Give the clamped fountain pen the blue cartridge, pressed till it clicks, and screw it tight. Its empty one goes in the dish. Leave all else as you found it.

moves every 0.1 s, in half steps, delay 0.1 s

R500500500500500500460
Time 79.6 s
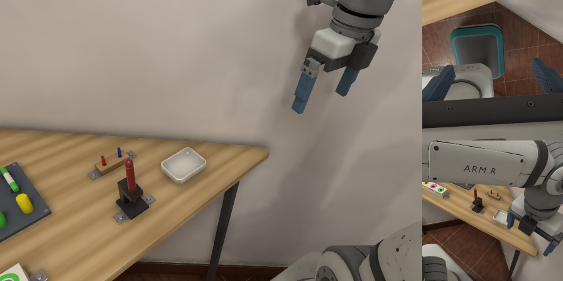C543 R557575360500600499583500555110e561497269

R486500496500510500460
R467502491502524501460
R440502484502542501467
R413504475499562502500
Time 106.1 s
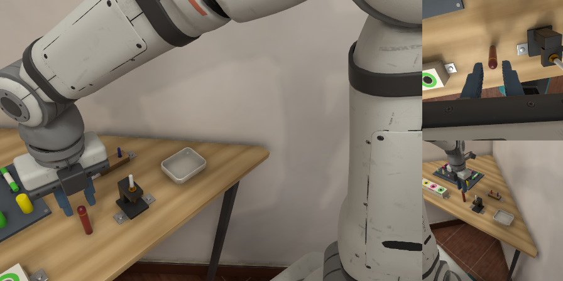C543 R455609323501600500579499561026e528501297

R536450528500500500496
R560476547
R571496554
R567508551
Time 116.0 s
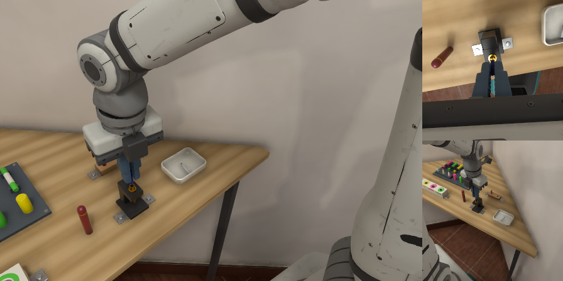C543 R474608337501600500579499561005e540498297

R500514500
R500514500
R500514500
R500514500
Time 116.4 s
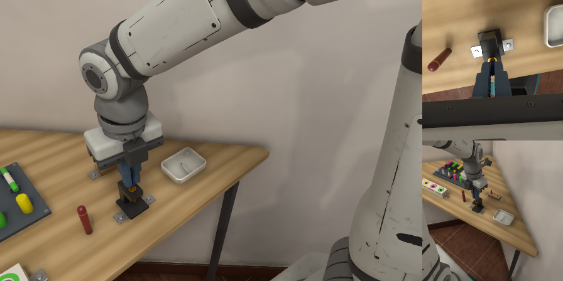C543 R474611337501600500579499561005e539498298

R500520500
R500524500
hold
hold
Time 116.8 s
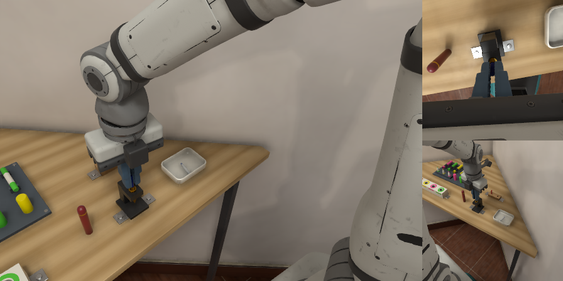C543 R474612337500600500579500561006e538498298

hold
R500510500
R500504500
R500500500
R500496500
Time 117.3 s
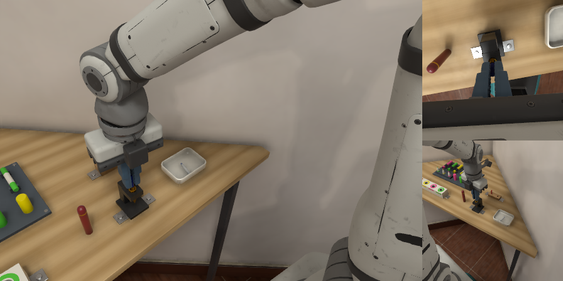C543 R474612337501600500579499561005e539499298

hold
hold
R500500500
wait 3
R500500500500500500516
hold
hold
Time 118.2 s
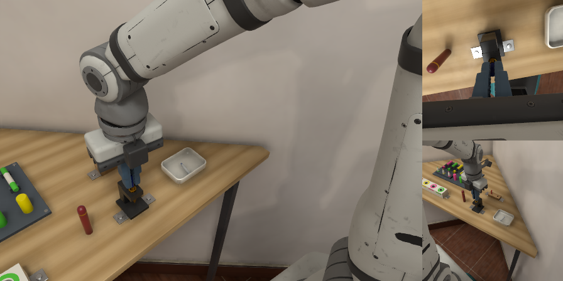C543 R474612337501600500579499561009e539499298

hold
hold
hold
R500492500
R500472500
